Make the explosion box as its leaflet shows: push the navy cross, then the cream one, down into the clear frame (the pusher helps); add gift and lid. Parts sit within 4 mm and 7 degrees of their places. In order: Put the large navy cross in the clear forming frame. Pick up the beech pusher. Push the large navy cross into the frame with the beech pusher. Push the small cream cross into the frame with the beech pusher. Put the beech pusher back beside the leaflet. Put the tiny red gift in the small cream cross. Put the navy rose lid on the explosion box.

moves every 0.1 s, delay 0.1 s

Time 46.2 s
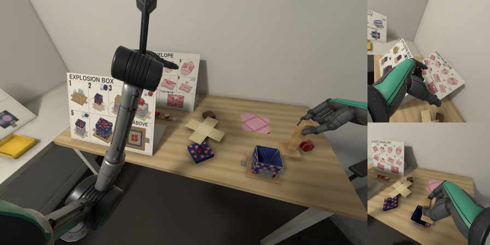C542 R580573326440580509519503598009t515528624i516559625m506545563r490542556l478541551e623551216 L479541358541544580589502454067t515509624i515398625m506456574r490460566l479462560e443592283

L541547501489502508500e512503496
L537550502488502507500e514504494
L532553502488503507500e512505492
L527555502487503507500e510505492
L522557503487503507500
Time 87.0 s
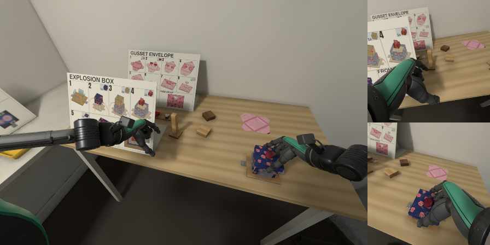C542 R569611327454588512526500597066t515491624i515601625m507544567r490542559l478540553e623551223 L469600334552586502493506400056t515502624i515405625m506456574r490459566l479461560e376531264

Rt500498499i500506498m500500506r500500504
Ri500501500m500500505r500500503l500500503
Rr500500502l500500502
Rr500500502
hold
Rm500500501r500499501l501500501
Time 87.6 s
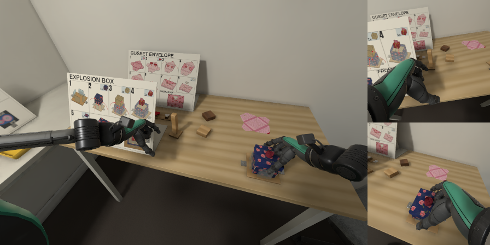C542 R569611327454588512526500597070t515489623i515604624m507544574r490540566l479539559e623551223 L469600334552586502493506400056t515502624i515405625m506456574r490459566l479461560e376531264

hold
Rr500499501
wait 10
R500499500
R500491500
R500480499
R506469494
R513461486500499500500
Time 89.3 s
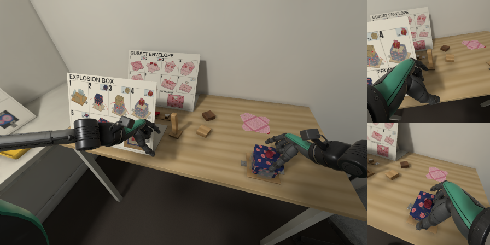C542 R569606327454588512526500597070t515489623i515605624m507544574r490540566l479539559e623549223 L469600334552586502493506400056t515502624i515405625m506456574r490459566l479461560e376531264

R523461474
R533467465500498500500
R536472462
R534474463500498501500
R528479470
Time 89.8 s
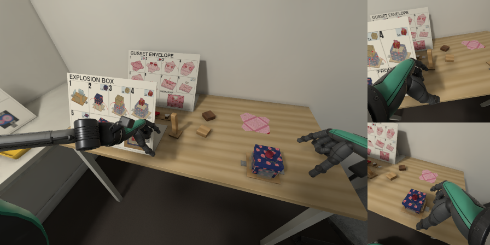C542 R585587311454588512524500597070t515489623i515605624m507544574r490540566l479539559e625535204 L469600334552586502493506400056t515502624i515405625m506456574r490459566l479461560e376531264

R520485478e493488474
R512491488500499500500
hold
hold
hold
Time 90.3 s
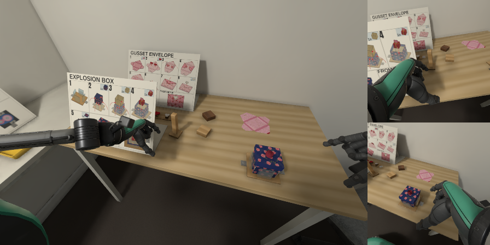C542 R592582303453588511522499597070t515489623i515605624m507544574r490540566l479539559e622528191 L469600334552586502493506400056t515502624i515405625m506456574r490459566l479461560e376531264

hold
R500500499
hold
hold
hold
hold
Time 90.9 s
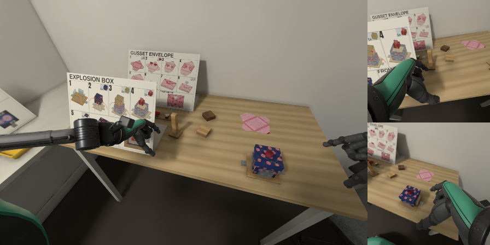C542 R592582303453588511522500597070t515489623i515605624m507544574r490540566l479539559e622528191 L469600334552586502493506400056t515502624i515405625m506456574r490459566l479461560e376531264

hold
hold
hold
hold
hold
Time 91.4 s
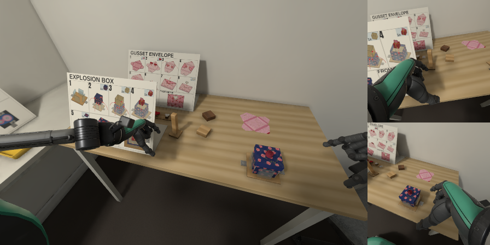C542 R592582303453588511522500597070t515489623i515605624m507544574r490540566l479539559e622528191 L469600334552586502493506400056t515502624i515405625m506456574r490459566l479461560e376531264

hold
hold
hold
hold
hold
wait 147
done
